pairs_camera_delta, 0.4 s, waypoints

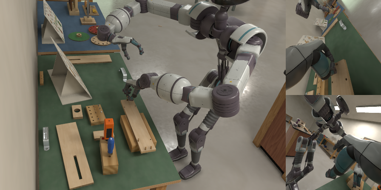R -56 -274 1781, 49 81 32, 78 -25 -58, 96, tips 21 0 153, 29 117 155, 6 117 154. L -98 17 1627, -43 77 47, 50 64 -59, 0, tips 24 -46 133, 27 -69 135, 9 -55 79. Base. Camera 1888, 13 -79 -60

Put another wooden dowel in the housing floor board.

R: position x=+0 y=+0 z=+0 grip=+1 thumb thumb_x=+0 thumb_y=+0 thumb_z=+0 index index_x=+0 index_y=+0 index_z=+0 | L: position x=+0 y=+0 z=+1 rotation rx=-0.5 ry=-1.0 rz=+1.3 thumb thumb_x=+1 thumb_y=-5 thumb_z=-2 index index_x=+1 index_y=+4 index_z=-2 middle middle_x=+0 middle_y=+0 middle_z=+0 | base forward=+0 left=+0 turn_left=+0.0
